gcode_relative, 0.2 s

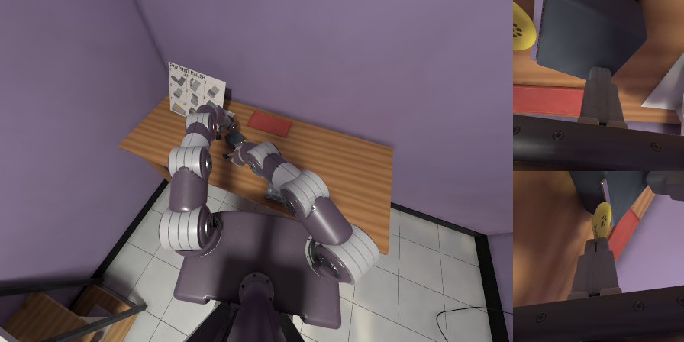R 587 163 806, 80 6 -60, 49 51 71, 0. L 674 250 805, 36 -16 -92, 42 91 0, 0. Base. Camera 9 12 1591, 47 7 -88, 15 -99 0

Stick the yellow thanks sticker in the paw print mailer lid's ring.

T1 G91 G1 X-20.5 Y-28.8 Z24.0 A0.1 B0.3 C5.6 S0.2
T2 G91 G1 X-7.7 Y-6.7 Z6.2 A-0.7 B0.8 C1.0 S0.0
